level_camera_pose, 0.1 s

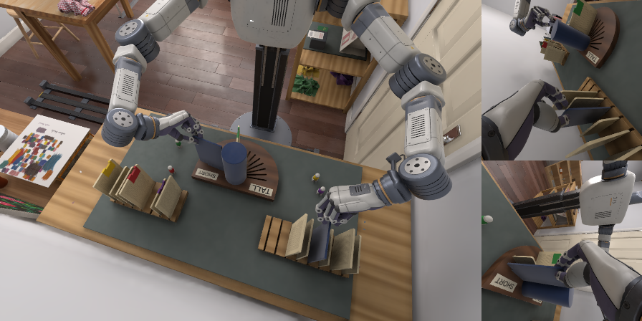R -143 610 382, 61 77 -19, 37 -7 93, 0, tips 15 40 125, 24 54 126, 6 55 126, -10 43 56, -22 42 50. L 224 601 134, -19 87 -46, 95 3 -32, 15, tips 15 -32 124, 24 -62 126, 6 -62 125, -10 -40 66, -21 -40 60. Base. Camera 1678, -1 89 45, 100 1 0
R464652346561577481537493593000t500500500i500500500m500500500r500500500l500500500 L556650283481587454595503468015t500500500i500500500m500500500r500500500l500500500 B500500500

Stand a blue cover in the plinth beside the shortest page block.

R464654345562577481537493593000t502519493i497489495m500490494r500499500l501499501 L556654281480586454595504468016t500499500m500499500
